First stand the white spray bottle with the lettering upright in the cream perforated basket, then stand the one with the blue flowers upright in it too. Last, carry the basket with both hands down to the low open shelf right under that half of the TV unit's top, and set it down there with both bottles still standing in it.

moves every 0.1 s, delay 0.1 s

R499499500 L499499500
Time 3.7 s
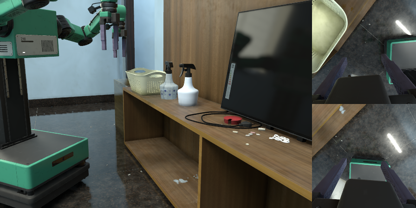C512 R452503553500600500459500409080e394455507 L450515642500600500459500409080e393486678

L500499499499499499500
L505501496497495497500
L514503491494490495500e501507499
L523504485490484492500e503513497
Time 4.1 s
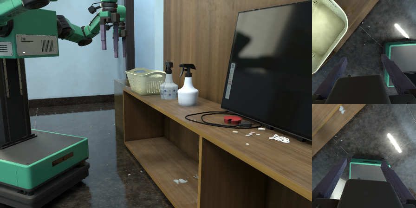C512 R452503553500600500459500409080e394455507 L452516641503600497464498407080e392487678

L531504480486479490500e505516495
L537503476483476489500e506518494
L541500472481475489500e508520492
L540496470480477489500e509520491
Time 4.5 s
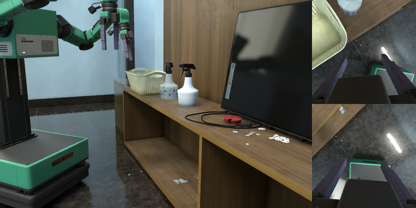C512 R452503553500600500459500409080e394455507 L467518632520596479493480402080e395493676

L537493471480480490500e508518491
L530491474483484493500e509515491
L522491480487489495500e508511492
L513494487492494496500
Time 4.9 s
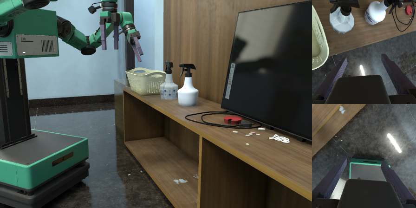C512 R452503553500600500459500409080e394455507 L481515620538585463515455412080e399499672

hold
hold
hold
hold
L499498499
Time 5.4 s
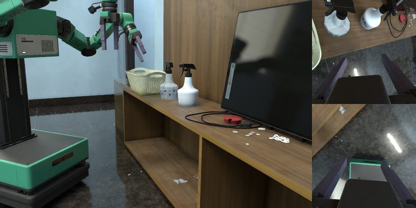C512 R452503553500600500459500409080e394455507 L484515618542582460517450415080e400501671

L498498499
hold
hold
hold
L505500495498499496480
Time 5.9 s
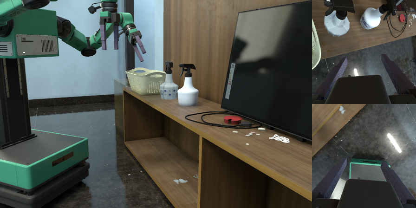C512 R452503553500600500459500409080e394455507 L483514618542582460517450415080e400501671

L513501490497499492500
L520503485496498488500
L526505481495497485500
L528504479494497483500
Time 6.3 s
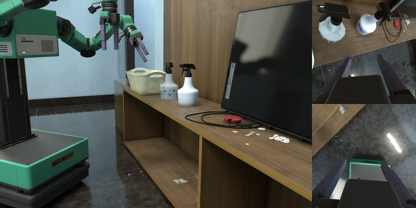C512 R452503553500600500459500409080e394455507 L489515614551575458513445417060e399503670

L529502478493497482500
L529500478493497481500
L527498478494497482500
L525498479499496486500
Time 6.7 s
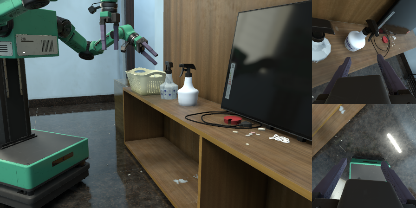C512 R452503553500600500459500409080e394455507 L502517605569556455501436423060e400507668

L523498481505495491500
L520498484510493498500
L517499488514492503500
L516498491515491504500
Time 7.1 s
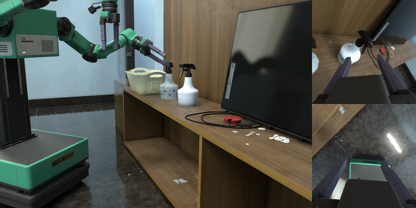C512 R452503553500600500459500409080e394455507 L512517597579549463499441419060e409509662

L515498491516491504500
L514497490516491505500
L514495489516491505500
L514493489516492505500
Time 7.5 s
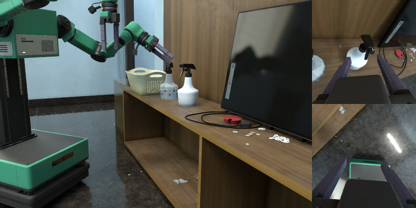C512 R452503553500600500459500409080e394455507 L519517593578561487515462409060e423508648

L513493489515492504500
L512492490515491504500
L511492490515492504500
L509493492512494503500
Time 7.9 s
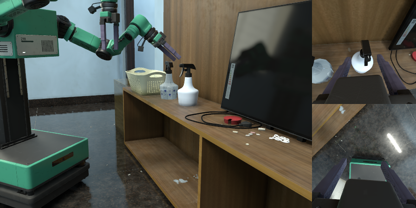C512 R452503553500600500459500409080e394455507 L526515588573567513529486405060e434503629

L506494495508496502500
L502496498504498501500
L500498499501499500500
hold
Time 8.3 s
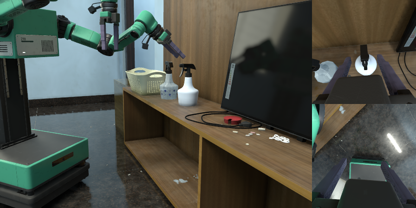C512 R452503553500600500459500409080e394455507 L529513586569567526535500407060e438498618

hold
L505505502
L511511505
L517517507500501500500
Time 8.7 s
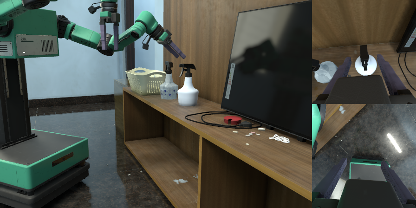C512 R452503553500600500459500409080e394455507 L530514586569567527536500407060e438498617

L521520509
L522521509
L521520509
L516515506
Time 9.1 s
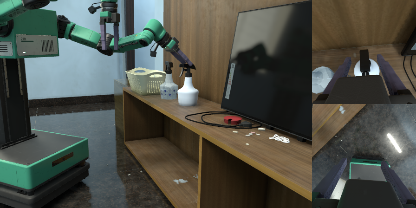C512 R452503553500600500459500409080e394455507 L539523590569567527536501407060e438497614

L510509504
L504503501
hold
L499499500
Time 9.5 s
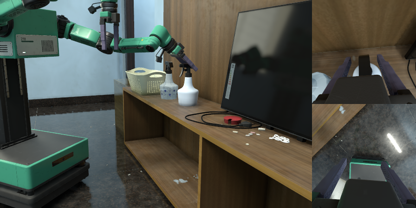C512 R452503553500600500459500409080e394455507 L544528592569567526535500406060e438496610

hold
hold
L498498500500501500460
L498498500500501500460
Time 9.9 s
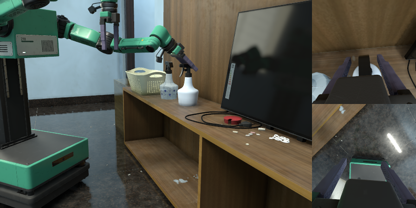C512 R452503553500600500459500409080e394455507 L544528592569567526535500406060e438496610

L499499500500500500460
L499499500500499499478
hold
L498499500500500500500
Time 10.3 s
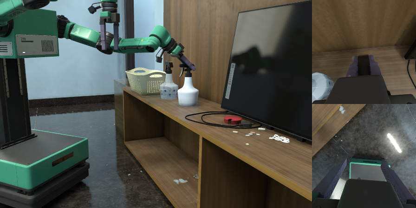C512 R452503553500600500459500409080e394455507 L544528592570567526535500406021e438496611

L499497500
L499489500
L498477500
L497463502
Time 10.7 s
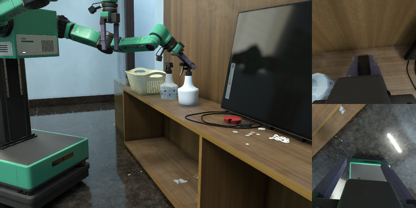C512 R452503553500600500459500409080e394455507 L544525592569567526535500406021e438495611

L497453503500501500500
L496448505
L496447505500501500500e505476501
L496446505
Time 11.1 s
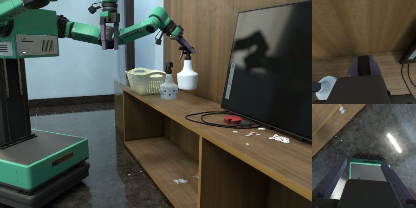C512 R452503553500600500459500409080e394455507 L543505593570567525534500406021e440489612

L495446507500501499500
L492448511500502499500
L489451518
L484460528500502500500
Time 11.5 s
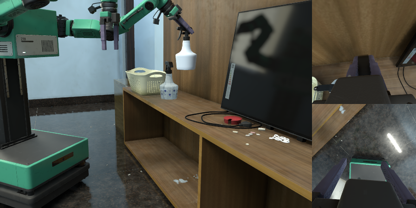C512 R452503553500600500459500409080e394455507 L541482598571567523532500405021e441479613

L479471536500502500500
L477483542500502500500e496509540
L475492545501502500500
L474497547
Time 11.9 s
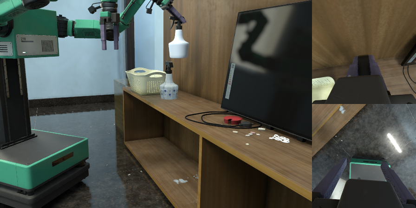C512 R452503553500600500459500409080e394455507 L533472614572567521528499404021e441479626

L474500547500501501500
L473501547500502501500
L473500547500502501500
L474500547500501501500e474502541
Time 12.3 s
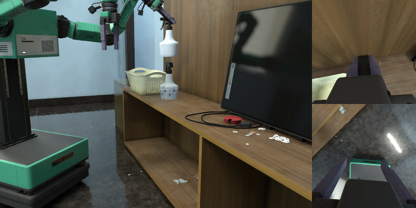C512 R452503553500600500459500409080e394455507 L521471635572567519525500403021e435485645

L474501546500501501500e469500541
L474501545500502501500e467499537
L475501542500502500500e470503528
L476502541500502500500e481517512
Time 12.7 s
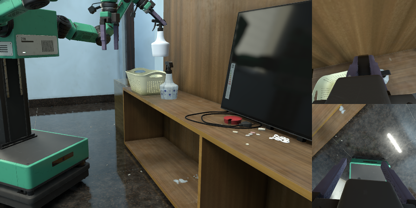C512 R452503553500600500459500409080e394455507 L511472655572567517523500403021e422485663

L475506544
L474512546500501501500
L474516546
L475519545501500501500
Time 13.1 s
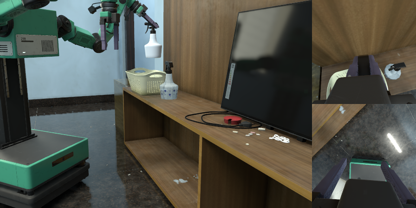C512 R452503553500600500459500409080e394455507 L500475674573567514519499402021e416495664

R499499499 L476521543
L477522541500500501500
L478521538
L483517530500500501500
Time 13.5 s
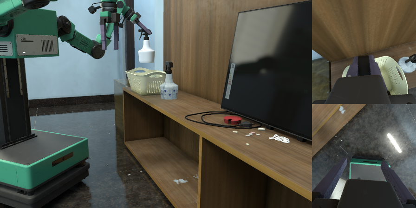C512 R452503553500600500459500409080e394455507 L491484692573567513518500402021e412505662

L488512521
L493507511
L497502503500500500500
hold
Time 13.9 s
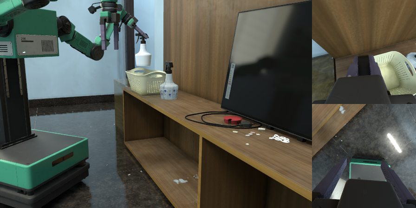C512 R452503553500600500459500409080e394455507 L486489700573567513518500402021e411507662

hold
L500508497
L501519495
L502530492
L502539491
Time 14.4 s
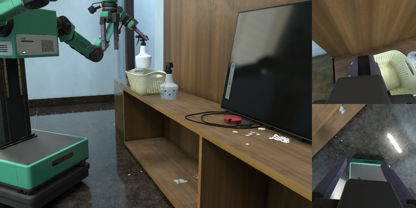C512 R452503553500600500459500409080e394455507 L487493699573567513517500402021e410511660

L501544493
L500546496
L499542498
L499536499
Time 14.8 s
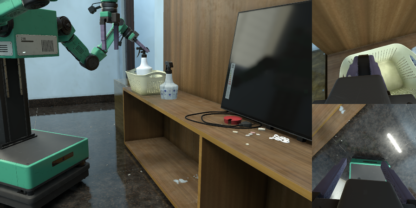C512 R452503553500600500459500409080e394455507 L488512697573567513517500402021e404522652

L499526499
L499517499
L499512499
L499509500
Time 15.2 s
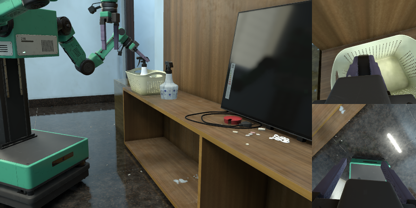C512 R452503553500600500459500409080e394455507 L488525696573567513517500402021e400527647

L499505500
L499501500
hold
hold
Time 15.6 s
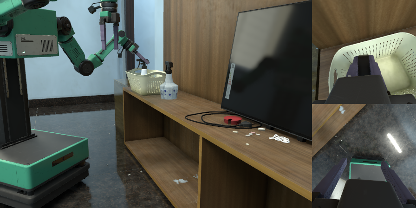C512 R452503553500600500459500409080e394455507 L488527696573567513517500402021e399528646

L499501500500500500539
hold
hold
hold
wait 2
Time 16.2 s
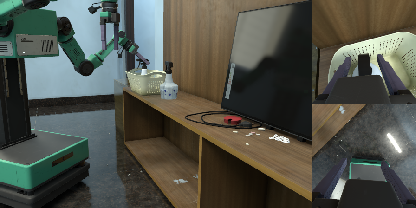C512 R452503553500600500459500409080e394455507 L488528696573567513517500402060e399528646

L498493499
L496483499
L495470496
L495460491
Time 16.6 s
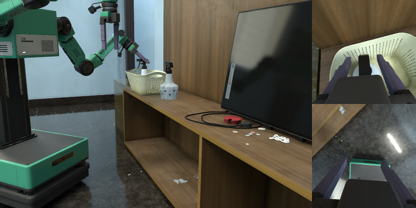C512 R452503553500600500459500409080e394455507 L487525696573567513517500402060e399527647

L499464486500504501500
L504480484501512502500
L508494481501517503500
L512499476501518503500
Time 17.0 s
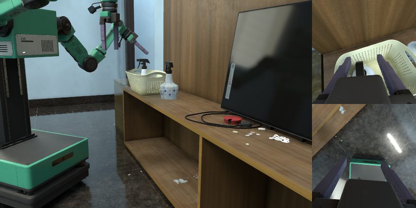C512 R452503553500600500459500409080e394455507 L487512691573568508510501400060e404523651

L514500472502518503500
L514500471502519503500
L514500472502519503500
L514500472502518503500
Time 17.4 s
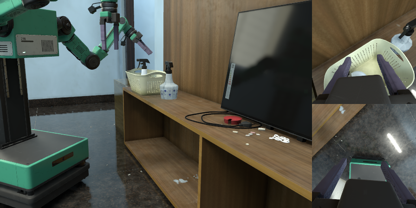C512 R452503553500600500459500409080e394455507 L493512680569572490482504402060e407519654

L514500472502518503500
L514500472501518503500
L513500472501518503500
L513500472502518503500
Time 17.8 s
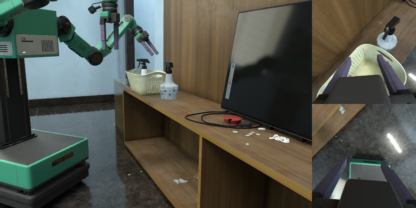C512 R452503553500600500459500409080e394455507 L500513667560576474455505411060e411513657

L513499472502519503500
L513499472501519502500
L513500473501518502500
L513500473502518503500
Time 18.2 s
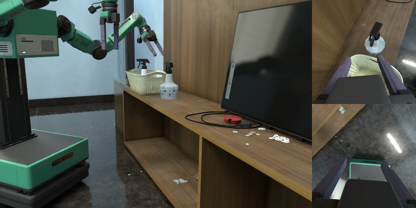C512 R452503553500600500459500409080e394455507 L506513655546580461432504427060e417504658

L513500473502518503500
L513500473501517502500
L512499476501516502500
L510499479502514502500
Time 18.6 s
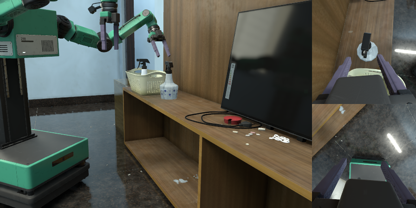C512 R452503553500600500459500409080e394455507 L512514644530583452414501448060e427493654

L508498484502511501500
L504498490501507500500
L501498495
hold
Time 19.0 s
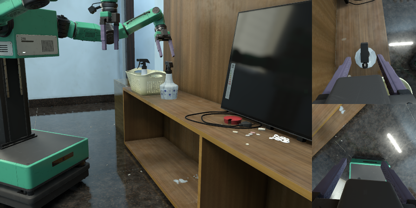C512 R452503553500600500459500409080e394455507 L515514637519584450407500464060e435483645

L499499499500500500500
hold
hold
hold
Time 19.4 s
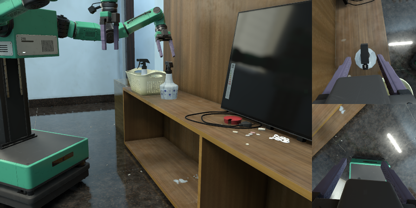C512 R452503553500600500459500409080e394455507 L516514636519584449407500464060e435482644

hold
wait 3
L499504496
L500510492
L502517488
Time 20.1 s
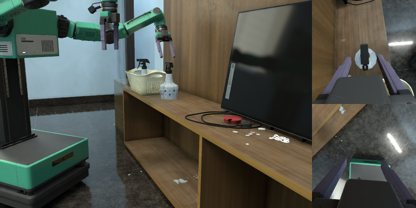C512 R452503553500600500459500409080e394455507 L516516635519584450407500464060e435483644

L504521485
L504522485500501500500
L503520486
L502515489
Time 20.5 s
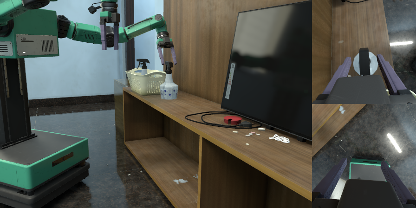C512 R452503553500600500459500409080e394455507 L518525630518584449406499465060e435487642

L500509493
L499504497
hold
hold
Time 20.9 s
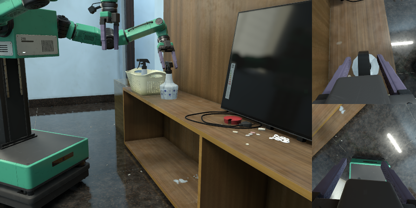C512 R452503553500600500459500409080e394455507 L519529627518584449406499465060e435490641

hold
R499500500500500500460 L499498499500500499460
L499498499500500499460
L498499500500500500460
L498499500500500500473
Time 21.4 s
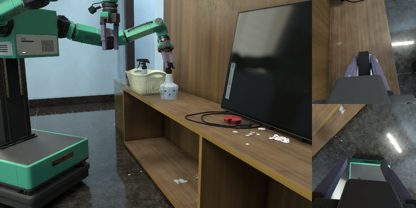C512 R452504553500600500459500409062e394455507 L519529627519584449406500465022e435490641

hold
hold
R500498500500500499500 L498493500
R502497500500500497500 L498483500
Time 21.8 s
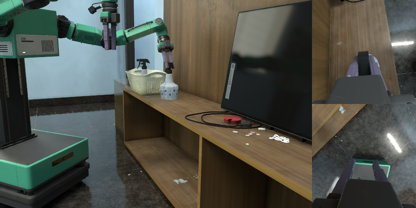C512 R452504553500600500459500409040e394455507 L519529627519584449406500465021e435490641

R506496501500499495500 L498469500500498500500
R511494502501498492500 L497457502500495500500
R517492503501498489500 L497450504500492499500
R522489504500497486500 L497447505500490499500
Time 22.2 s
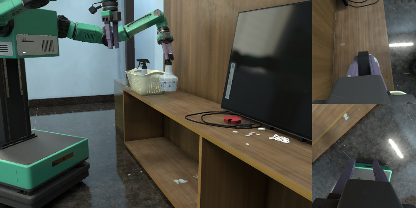C512 R456502554509600501461504408040e393454507 L518515628521585451408499460021e436487642

R525488505500497485500 L496446507500489499500
R525488505501497484500 L494447510500488499500
R525487505501496483500 L491453514500486499500
R526487505500496483500 L489464517500484499500e495496513
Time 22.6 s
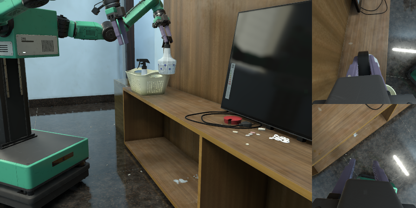C512 R467497556531595502467513407040e393454507 L517493632529585456417500444021e436480643

R527487505500497483500e499499500 L489475519499483499500e490502519
R526487506501497483500 L489485520499482500500e487504522
R525486505501497483500 L487490521500482500500e484504525
R525486505501497484500 L486495522500483500500e480504527
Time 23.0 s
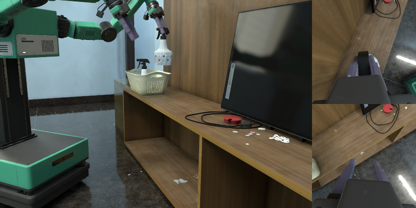C512 R480492559553585504476520405040e393453507 L512484641541584465435500424021e432480651

R525486505500497484500 L485497523500483500500e476502528
R525486506500496483500 L485499523500482500500e477500525
R524486505501496483500 L485500523500482500500e476497523
R523486504501497484500e501504500 L484502524500483501500e476498520
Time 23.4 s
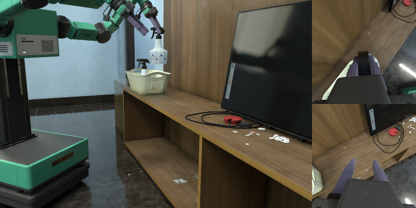C512 R491486561571570508486524404040e393454507 L507484651549584477458500409021e422482663

R521487504501497485500e503507502 L482503526501484501500e484507510
R518488505501497487500 L479506530501484500500e494524501
R513491503500498490500 L479508531500485500500
R508493502500499493500 L483508526500488501500
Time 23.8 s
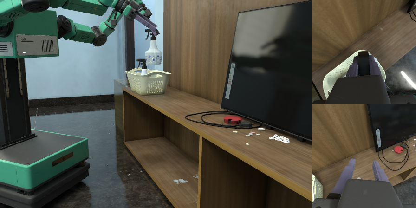C512 R500481563583554511495527404040e394457507 L500486663553584490481500402021e415486668

R504496501 L488504516500492501500e496509500
L494501507500496500500
R499499499500500499500
R498499499
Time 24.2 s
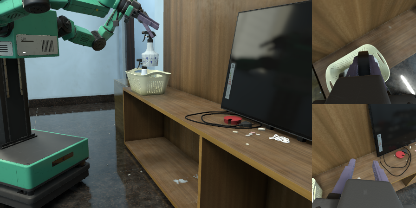C512 R502480564586550512497527404040e395458508 L496488669554584495491500400021e413492667

L498498499
hold
hold
hold
